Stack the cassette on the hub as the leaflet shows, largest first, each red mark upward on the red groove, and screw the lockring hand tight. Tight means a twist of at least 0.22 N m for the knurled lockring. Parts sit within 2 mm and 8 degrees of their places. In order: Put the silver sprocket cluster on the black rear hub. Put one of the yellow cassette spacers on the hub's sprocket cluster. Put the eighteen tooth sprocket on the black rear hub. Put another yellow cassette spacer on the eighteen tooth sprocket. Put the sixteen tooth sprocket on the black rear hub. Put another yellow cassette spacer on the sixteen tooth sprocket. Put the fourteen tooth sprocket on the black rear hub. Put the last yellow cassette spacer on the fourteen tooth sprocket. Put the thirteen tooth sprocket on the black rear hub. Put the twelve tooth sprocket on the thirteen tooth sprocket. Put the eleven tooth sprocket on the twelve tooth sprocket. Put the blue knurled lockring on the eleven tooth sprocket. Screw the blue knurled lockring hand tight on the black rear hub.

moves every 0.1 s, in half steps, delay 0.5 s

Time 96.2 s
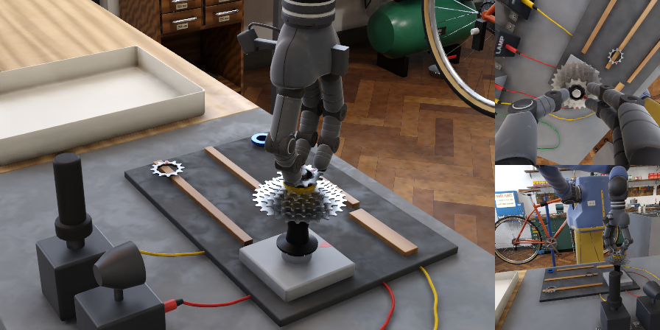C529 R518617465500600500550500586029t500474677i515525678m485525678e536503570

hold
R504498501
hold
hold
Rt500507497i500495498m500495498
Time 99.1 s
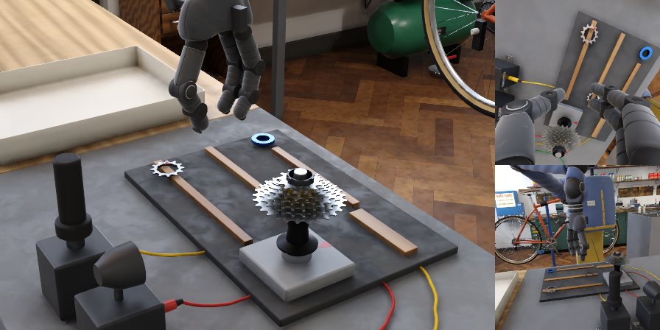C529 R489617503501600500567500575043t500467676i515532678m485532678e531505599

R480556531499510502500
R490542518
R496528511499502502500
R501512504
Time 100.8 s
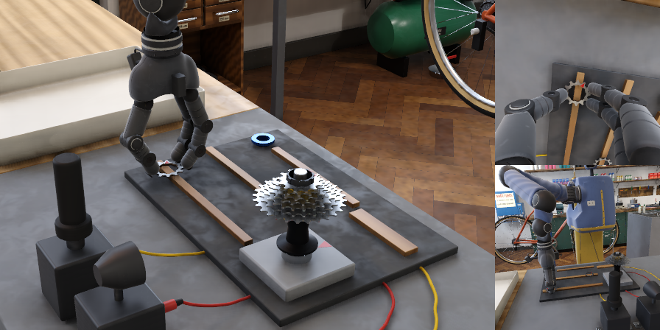C529 R471649528500600500579500561034t500471676i515527678m485527678e526525615

Rt500503500m500498500
Rt500504499i500497499m500497499
R502494501
R502492501t500505498i500497499m500497499
R502488499i500496499
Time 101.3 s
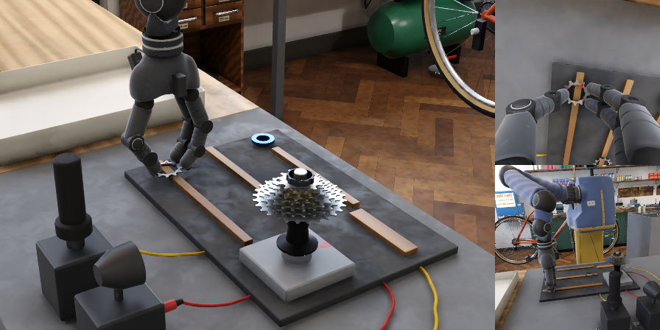C529 R471649528500600500579500561028t500474675i515525677m485524677e526525615

R504480499t500506498m500496499
R504472499t500507498i500495499m500495499e502486492
R502462499
R502456499
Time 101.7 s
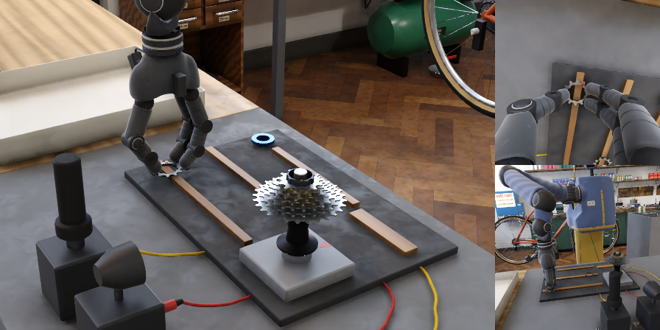C529 R471649528500600500579500561026t500475676i515524677m485523677e526525615

R504472499
hold
hold
hold
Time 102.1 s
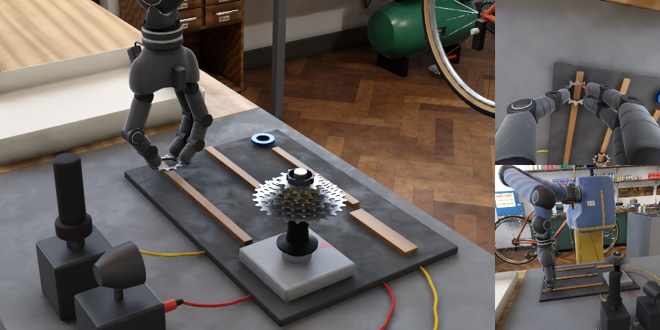C529 R471646528500600500579500561026t500475675i515524677m485524677e526523615

hold
R509480490500506500500
R519462479500514500500
R533444460502526501500
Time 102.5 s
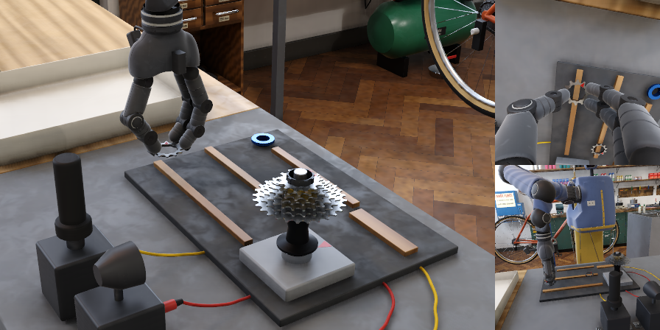C529 R471641528500600499579500561026t500475675i515524677m485524677e527520616

R544436445502536501500
R555434429500542500500
R562436421500546500500e503480449
R566442416501548498500e512458435
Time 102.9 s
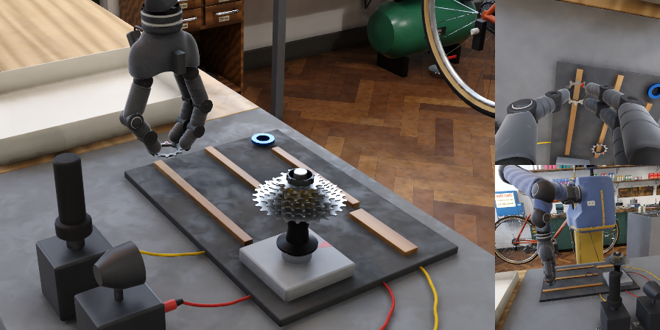C529 R471640527500600499581500559026t500475675i515524677m485524677e527519615

R566448414501548498500e513458429
R571454411500548500500e513466429
R572460409500548500500e517464426
R572466407501548498500e516476421
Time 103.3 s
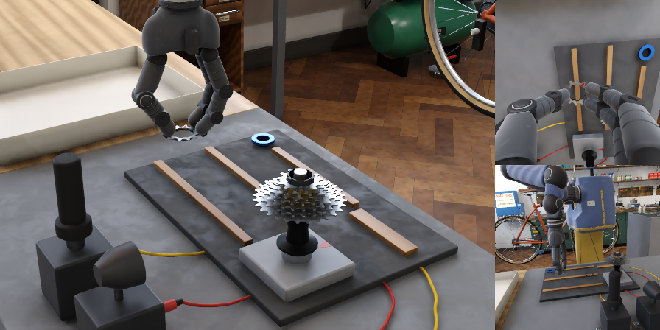C529 R480627515500600499593500537026t500475675i515524677m485524677e528515610

R572472407500546500500e518480420
R568482414500542500500e521480425
R564488421498536499500e517490430
R554500433498524499500
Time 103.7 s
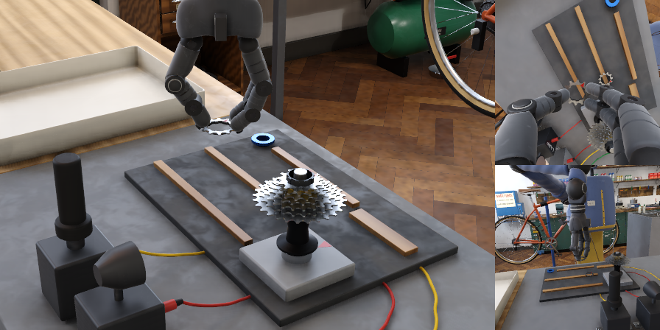C529 R494616496500600500600500501026t500475675i515524677m485524677e531506597

R541512450498514499500
R523520472
R511524491500502500500
R504514499
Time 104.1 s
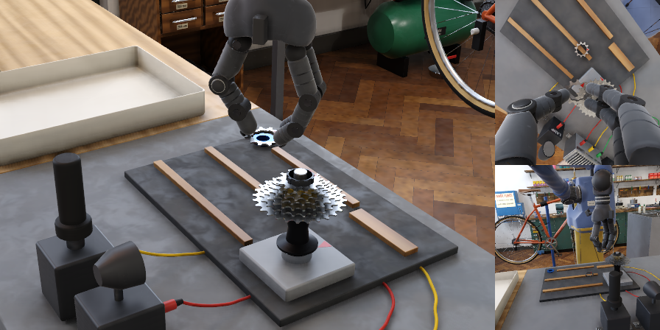C529 R509611476500600500594501467026t500475675i515524677m485524677e536499579

R504502499
R504498499
R504500499
R502502499
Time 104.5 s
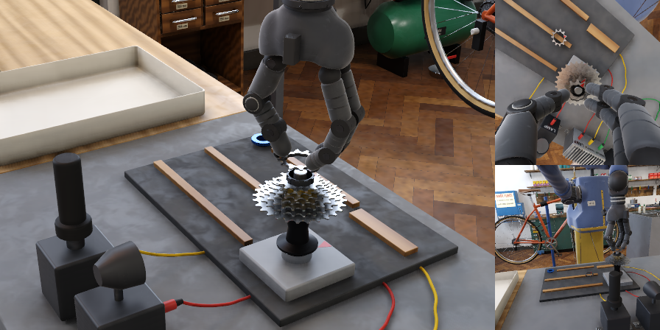C529 R518613465500600500589500455026t500475675i515524677m485524677e537501570

R502502501
hold
hold
hold
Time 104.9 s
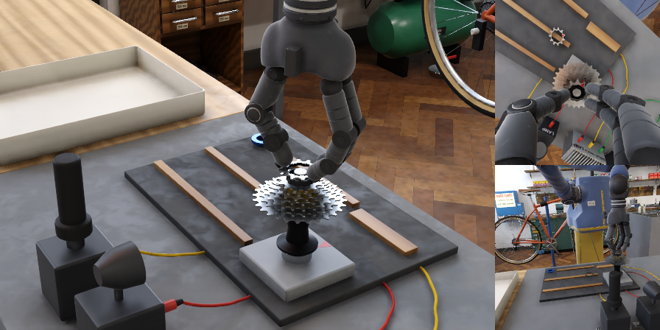C529 R518615465500600500589500455026t500475675i515524677m485524677e537502569

R504502499
R504508499
hold
hold
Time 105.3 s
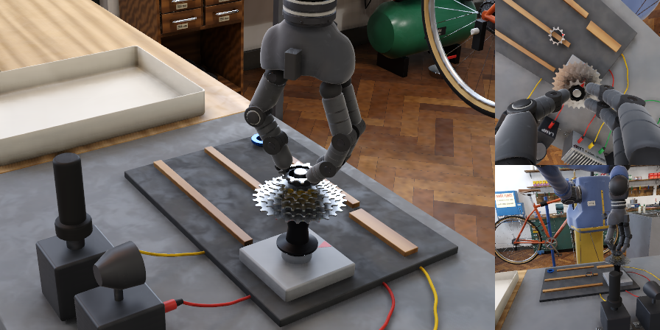C529 R518616465500600500589500455026t500475675i515524677m485524677e536502569

hold
hold
Rt500504499i500497499m500497499
Rt500498500i500502500m500502500
Rt500494501i500506501m500506501
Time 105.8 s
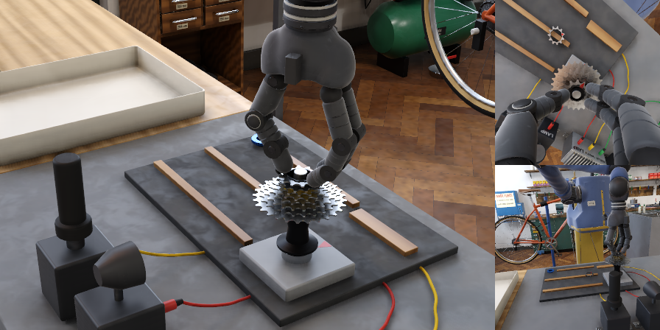C529 R518618465500600500589500455026t500475675i515524677m485524677e536503569

Rt500493501m500507501
hold
R502494499m500502500
R502492499
R504488501
R503474503500498500500
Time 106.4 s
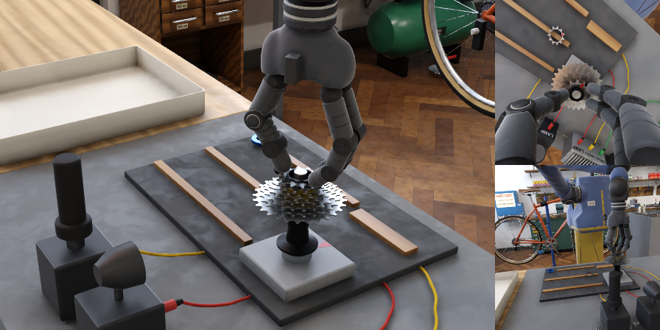C529 R518618465500600500589500455033t500472676i515527678m485527678e536503569

R503462511500494500500
R502462542500482500500e501476538
R500474575500470500500e495476570
R498504596500462500500e487494584
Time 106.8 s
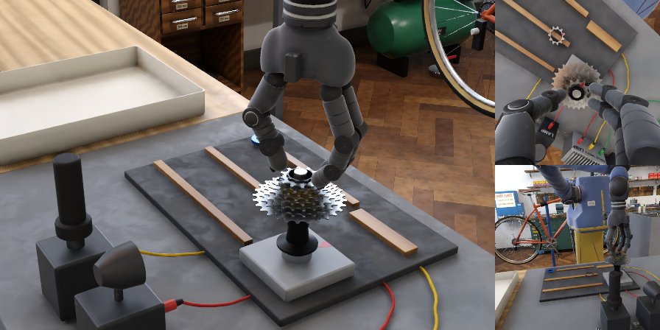C529 R518617465500600500589500455039t500468676i515529678m485530678e536503569

R496536601500456500500e482512585
R498562589501454498500e482524572
R500578575501454498500
R501586557502454501500
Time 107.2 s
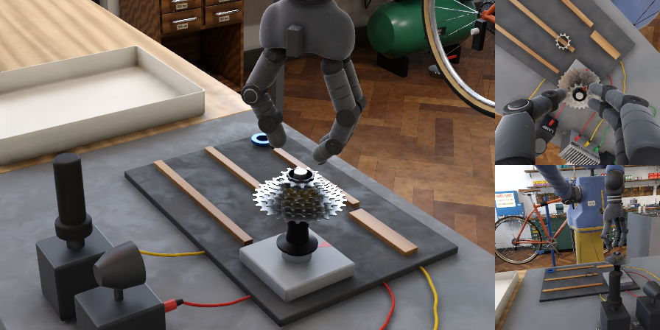C529 R518610471500600500593500464039t500468676i515529678m485530678e537499574

R503584539502454501500e478554523
R505574525500460500500e476564516
R502562513500468500500e481552507
R503542505500482500500
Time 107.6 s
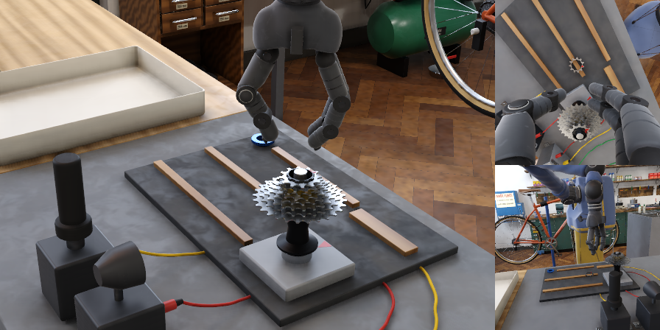C529 R517620492500600499600500497039t500468676i515529678m485530678e534499593

R504528501500492500500
R504512501
hold
hold
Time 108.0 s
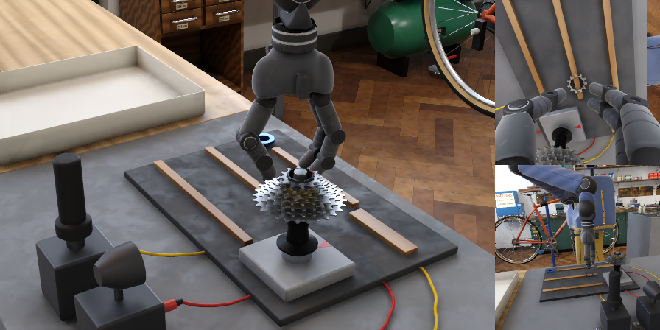C529 R517639500501600500596500529039t500468676i515529678m485530678e529510599

hold
hold
hold
R502496499
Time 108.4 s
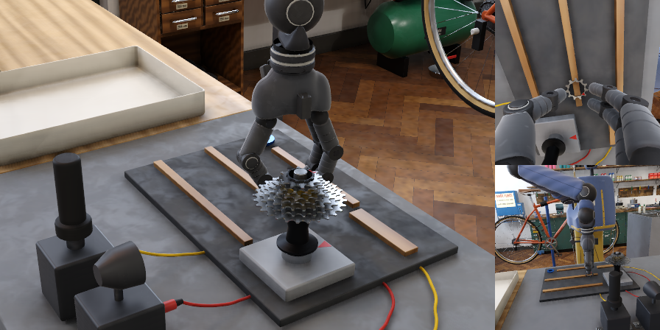C529 R517644500501600500594499535039t500468676i515529678m485530678e528514599

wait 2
R502512501t500504500i500495500m500496500
R502526501m500495500e491534503
R502524501t500505500e489544503
R502514501t500504499i500496499m500497499e490538505
Rt500501500i500499500m500499500e495520503
R504500499
hold
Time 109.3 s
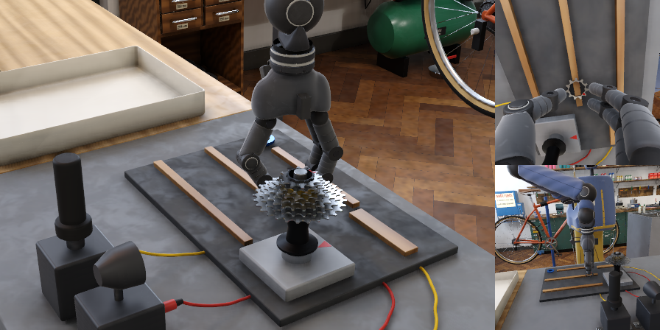C529 R517646500501600500594499535037t500469676i515529678m485529678e528515599

Rt500503499i500497499m500498499
Rt500504499i500496499m500497499
Rt500504499
Rt500504499i500496499
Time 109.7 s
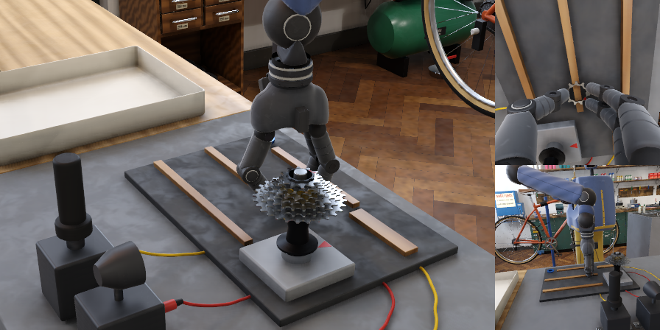C529 R516649500501600500594499534028t500474676i515524678m485525678e526521600

R502496499t500504499i500496499m500497499
R502494499i500495499m500496499
R504492499t500504499
R504488499t500505498i500495498m500496499
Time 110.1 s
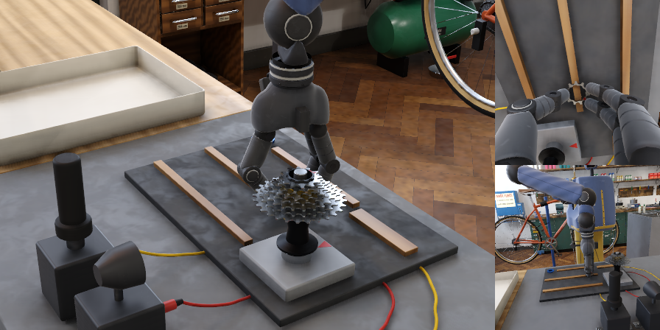C529 R516649500501600500594499535026t500475676i515524678m485524677e526521600

R502480501t500506498m500495499
R502472501t500507498i500494498
R504464499t500508497
R504460499i500493498m500494498
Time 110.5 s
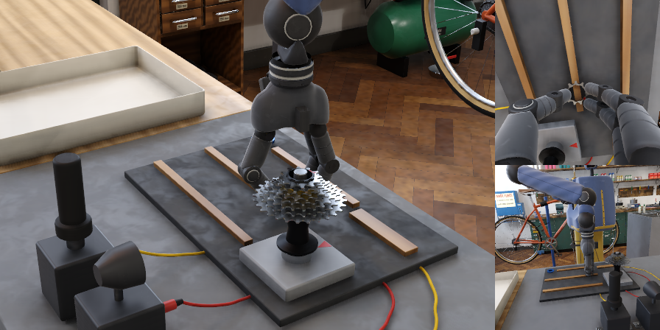C529 R516649500501600500594499535022t500477675i515522677m485522677e526521600

R502472499
hold
hold
hold
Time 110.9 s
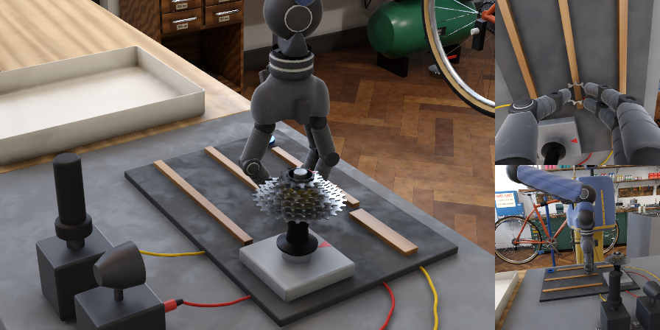C529 R516646500501600500594499535022t500477675i515521677m485522677e527519601

hold
R504478499499492502500
R503454497499484502500e508474502
R503428490500472500500e513456498
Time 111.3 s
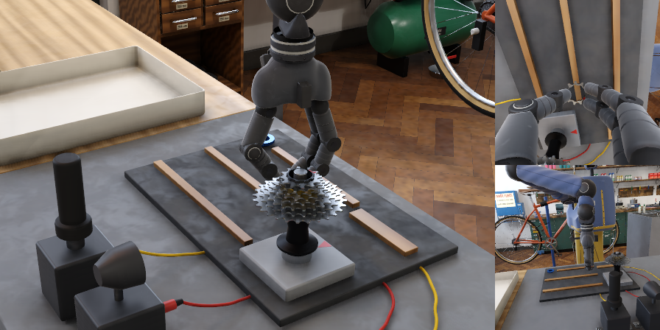C529 R516641500501600500594499535022t500477675i515521677m485522677e527517601

R503408482500462500500e516450488
R503398463500458500500e521442473
R504400447502456501500
R504412424502454501500
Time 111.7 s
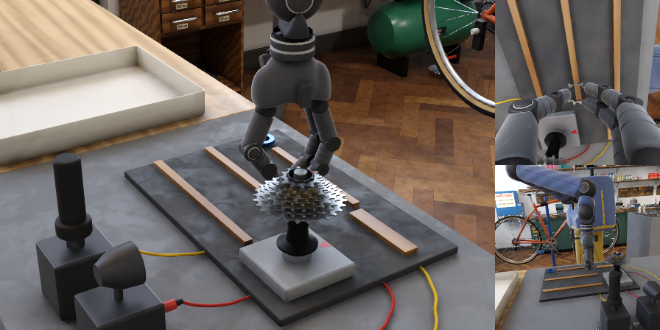C529 R516639500500600500593500537022t500477675i515521677m485522677e527516602

R507434410500456500500
R507462402500458500500
R506490406500460500500
R506518426500472500500
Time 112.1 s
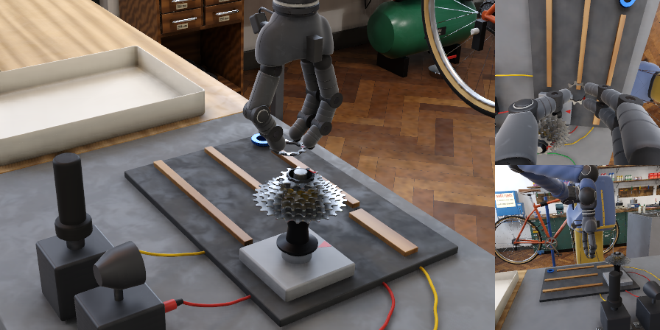C529 R517621496500600499580500560022t500477675i515521677m485522677e531504600

R504534453499484502500e504518447
R505536478e498520472
R504526495
R504514501
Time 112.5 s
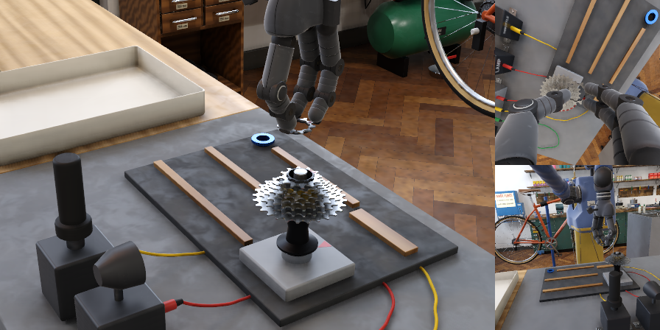C529 R517607477500600500556500583022t500477675i515521677m485522677e537495582

R502508501
R502506499
R504504499
hold
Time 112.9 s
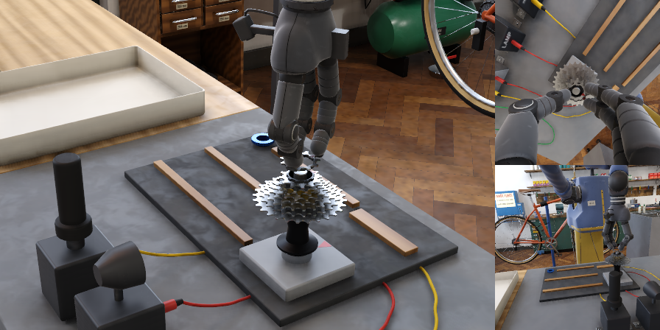C529 R518613465500600501542499591022t500477675i515521677m485522677e539497569

hold
R504500499
R506500500500498500500
hold
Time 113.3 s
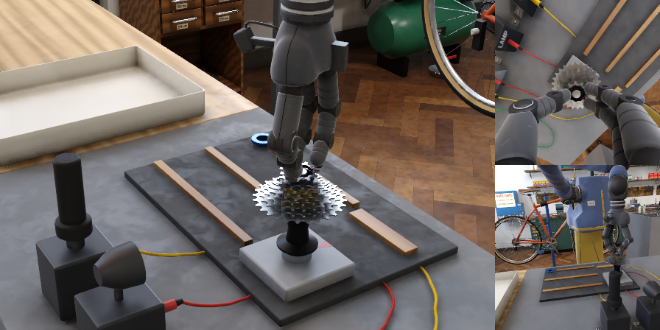C529 R517616465500600500543500590022t500477675i515521677m485522677e538499569

hold
Rt500505499i500496499m500497500
hold
Rm500497499
hold
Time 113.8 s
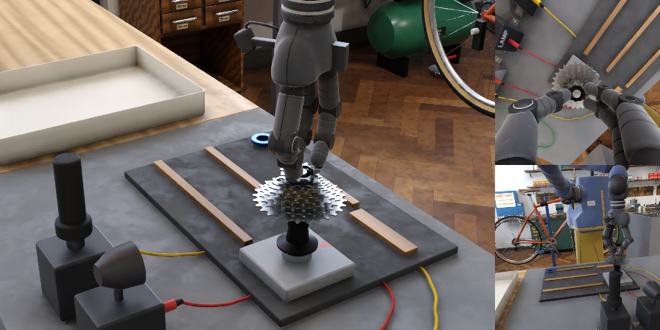C529 R518616465500600500542500591022t500477675i515521677m485522677e538499569

R502498499
hold
Rt500504499i500497499m500498500
R504494501t500500499i500501500m500501500
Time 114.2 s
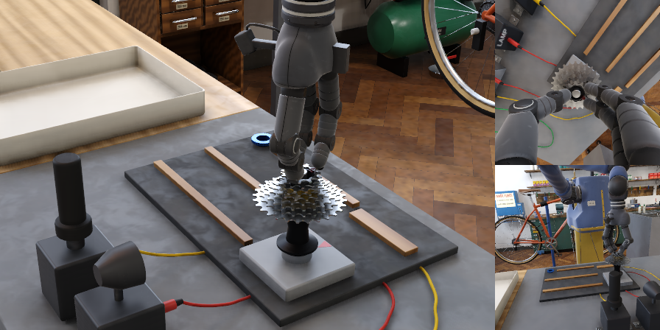C529 R518617465500600500542500591022t500477676i515521677m485522677e538499569

Rt500495501i500506501m500505501
Rt500494501i500507501m500506501
Rt500494501
R502498499i500503500
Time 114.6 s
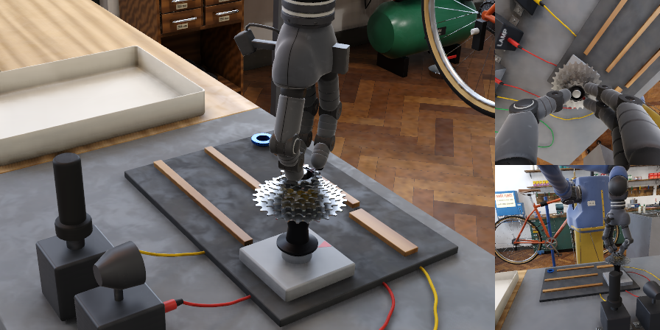C529 R518617465500600500542500591022t500477676i515521677m485522677e538500569

Rt500499500
hold
R502494501
R504490501
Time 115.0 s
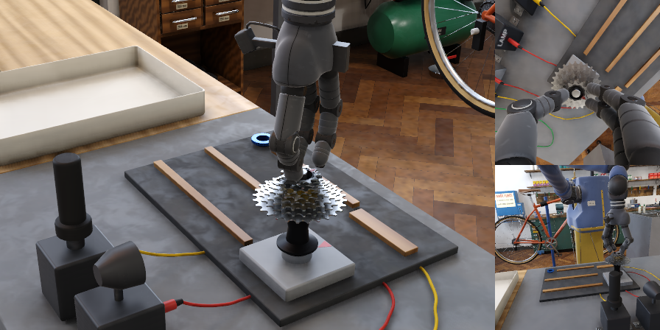C529 R518616465500600500542500591031t500473676i515526678m485526678e538499569

R503484505
R501474517
R500470542500502500500
R496474574500504500500
R492484602500504500500e486494592
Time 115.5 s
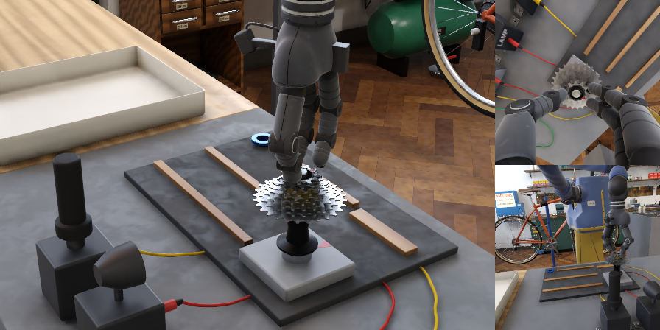C529 R518616465500600500542500591035t500471677i515528678m485527678e538499569

R490496614501504498500e487498603
R491504617501504498500
R491512617502506501500
R491518617502506501500
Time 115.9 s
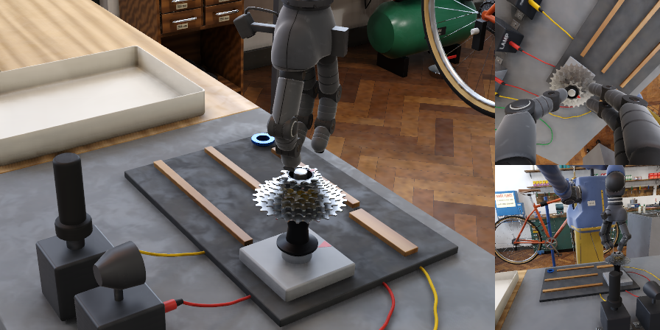C529 R517612470500600500542500591035t500471677i515528678m485527678e538497574

R492524615502504499500e496524601
R493528613502504499500e499528598
R493534613502506501500e502532601
R493542611500506500500e506538598
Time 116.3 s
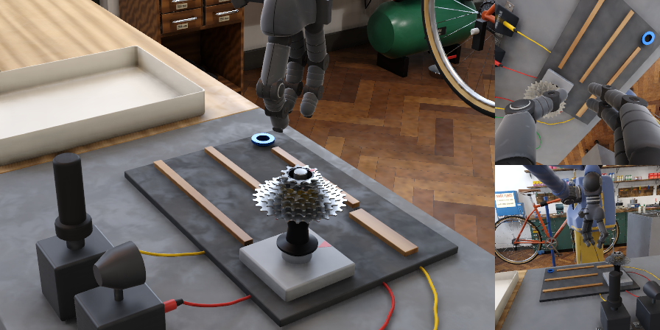C529 R515611494500600499545501589035t500471677i515528678m485527678e535496598

R492550606501504498500
R493556598502504501500
R495562586502506501500
R496560568
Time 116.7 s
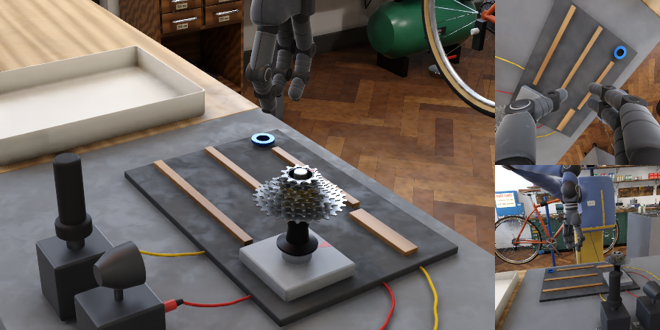C529 R512617520500600500549500587035t500471677i515528678m485527678e534501622

R498556547502502501500e502534536
R501546530e498532520
R503534518e495542517
R501520509500502500500e496536513
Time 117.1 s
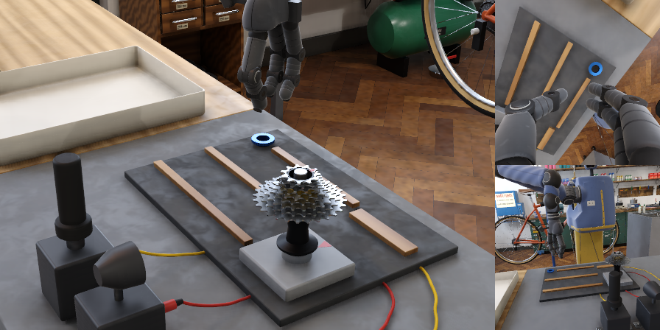C529 R510628543500600499552500585035t500471677i515528678m485527678e536510644

Re498520508
hold
hold
hold
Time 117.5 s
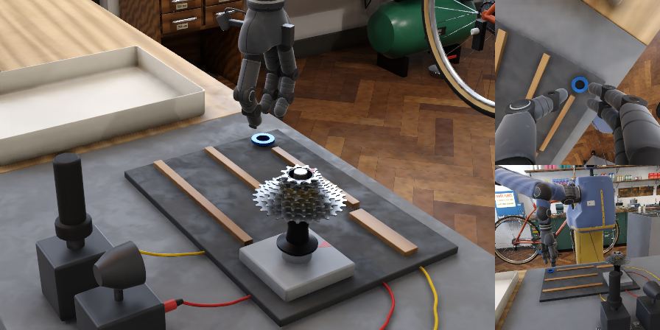C529 R509641555501600500554500584035t500471677i515528678m485527678e536518653

R502512501t500502500i500498500m500499500
R504526501t500508498i500494498m500494498
R504522501t500502500i500498500m500498500
R502512499t500508497i500493498m500493498
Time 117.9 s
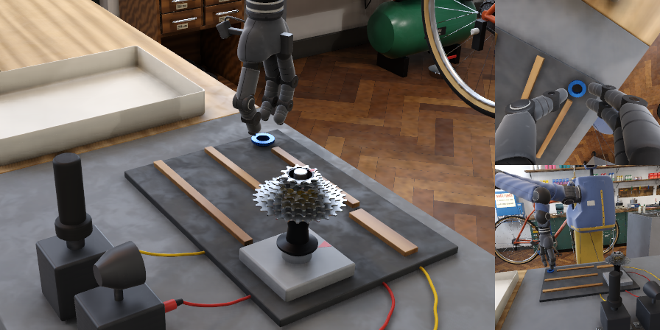C529 R509644556501600500554500584035t500471677i515528678m485527678e536523655

R502504499t500499501i500500501m500500501
Rt500504500i500497500m500498500
Rt500497502i500502501m500502501
hold
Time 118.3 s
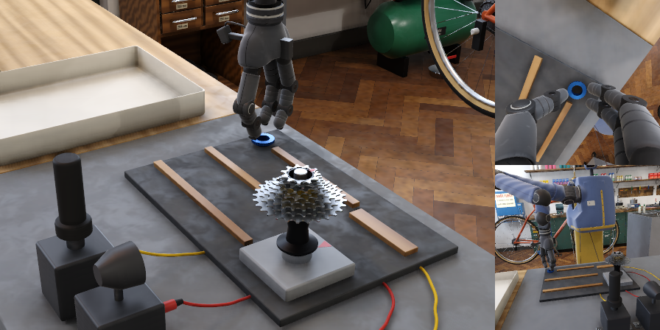C529 R509648556501600500554500584030t500473676i515526678m485526678e535524654

Rt500502501i500497501m500497501
Rt500505500i500496500m500496500
Ri500495500m500495500
Rt500505500i500494500m500495500
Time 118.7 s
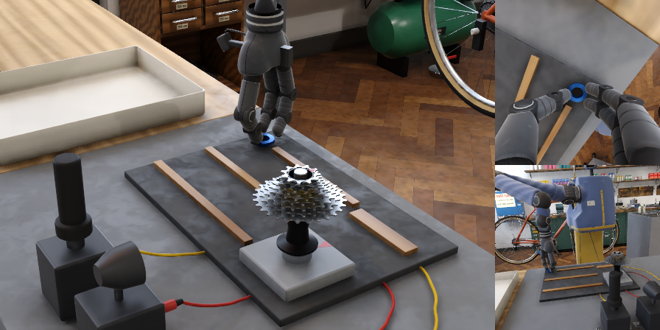C529 R509650556501600500554500584022t500478676i515522678m485523677e535525654

Rt500505500i500495500m500495500
Rt500505500i500500499m500495500
Rt500504498i500496498m500497498
Rt500510495i500492496m500493496
Rt500514493i500488496m500489495
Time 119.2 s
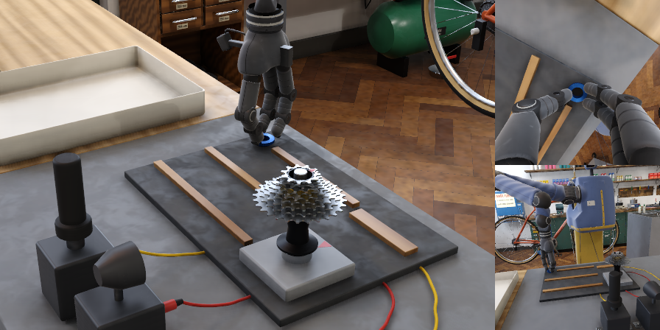C529 R509650556501600500554500584017t500480677i515520678m485520678e535525654

hold
hold
R504496501
R504492501
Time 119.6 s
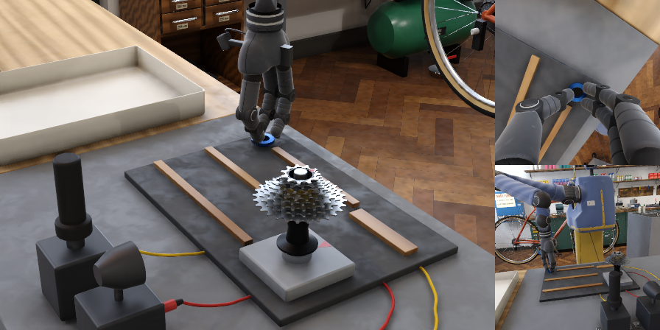C529 R509649556501600500554500584013t500482677i515518678m485518679e535525654

R502490499
R502486499
R502480499
R504474499
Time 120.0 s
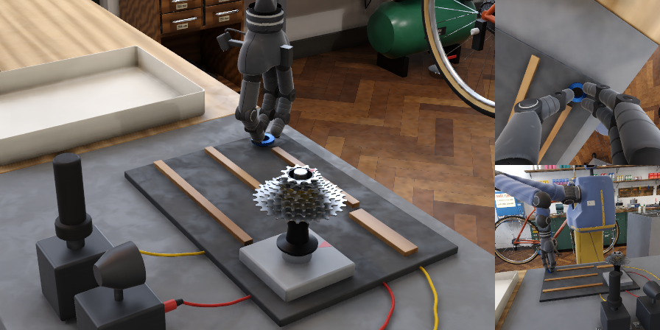C529 R509650556501600500554500584013t500482677i515518678m485518678e535525654

R504464499
R502460501e506482502
R502472501e504488501
hold
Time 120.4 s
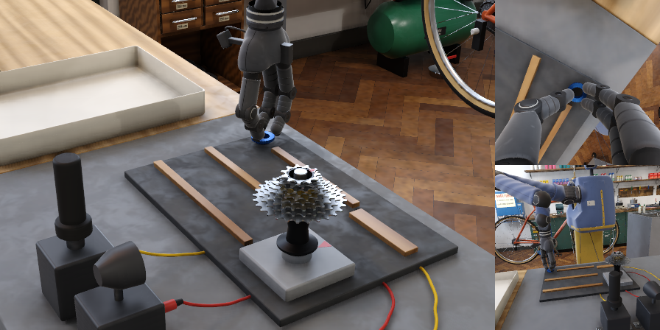C529 R509648556501600500554500584013t500482677i515518678m485518678e535525654

hold
hold
R505486485500490500500
R506472466500480500500
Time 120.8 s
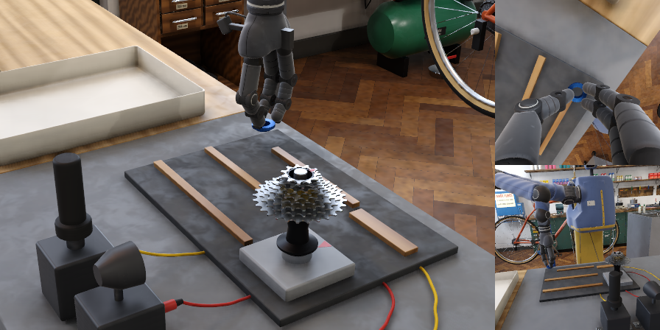C529 R509642556501600500554500584013t500482677i515518678m485518678e536522655

R507458442499464502500
R509450421499450502500
R512444407500438500500e488448415
R512444399500430500500
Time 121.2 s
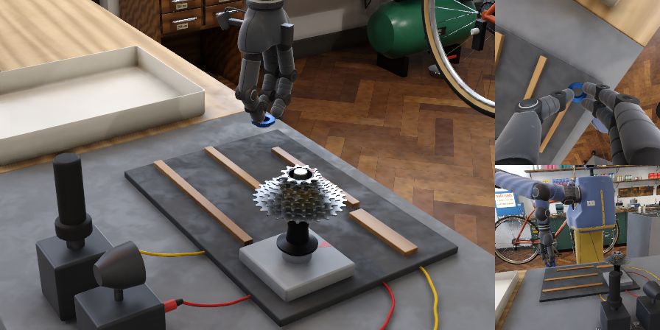C529 R509641556501600500554500584013t500482677i515518678m485518678e536522655

R513446395500426500500
R511450395500426500500
R512454393500426500500e500458398
R514456391498426499500e507456395
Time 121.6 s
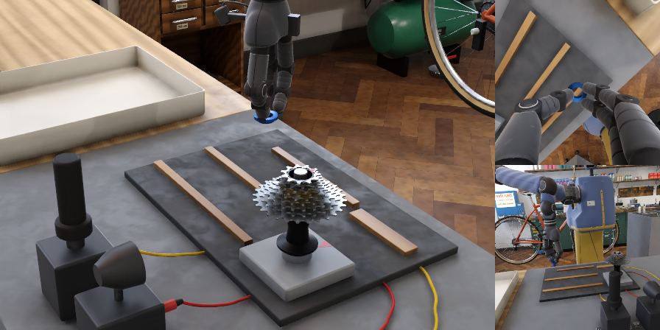C529 R510633544500600500531500595013t500482677i515518678m485518678e534516645

R513458389498426499500e509464396
R513462389500426500500e512470393
R513466389499426502500e516472392
R514470387498426501500e522474394
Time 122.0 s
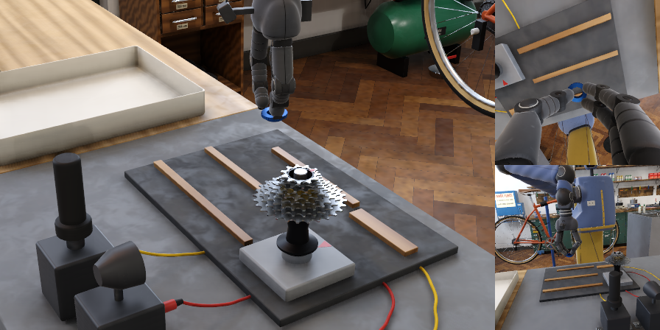C529 R512622522500600501476500597013t500482677i515518678m485518678e533504623

R513478395498438499500
R510486405498450499500
R510496419498466501500
R509508438499482502500
